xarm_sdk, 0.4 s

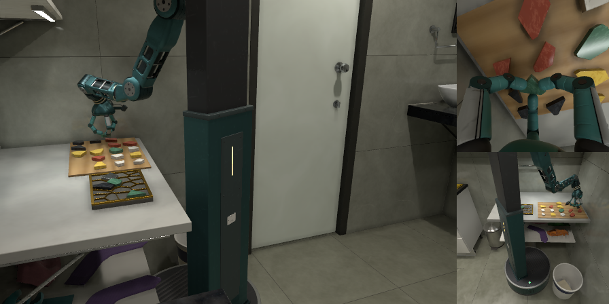R 530 9 57, 0 -1 -100, -22 98 -1, 23, tips 0 -20 136, 16 10 137, -17 10 137. Base. Camera -887 925 470, 59 -75 -29, -78 -62 1
arm.set_servo_cartesian([530.5, 8.8, 57.2, -179.5, -0.2, -167.3])
arm.set_gripper_position(132)
arm.move_thumb(0.0, -20.3, 136.3)
arm.move_index(16.5, 9.5, 136.6)
arm.move_middle(-17.4, 10.1, 136.9)
base.move(0.0, 0.0, 0.0)

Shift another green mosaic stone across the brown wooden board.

arm.set_servo_cartesian([531.4, 61.6, 42.8, -179.9, 0.2, -148.9])
arm.set_gripper_position(47)
arm.move_thumb(0.0, -16.3, 134.2)
arm.move_index(10.0, 6.0, 132.5)
arm.move_middle(-10.0, 5.6, 132.4)
base.move(0.1, 0.0, 0.0)
